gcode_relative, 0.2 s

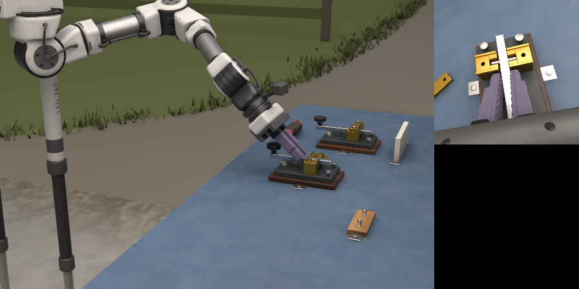R 892 106 907, 73 8 -68, 11 -99 0, 11. Base. Camera 1394 -1187 1375, -46 83 -31, 88 48 0

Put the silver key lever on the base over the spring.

G91 G1 X-0.1 Y-0.2 Z-2.9 A0.0 B0.0 C0.0 S0.2
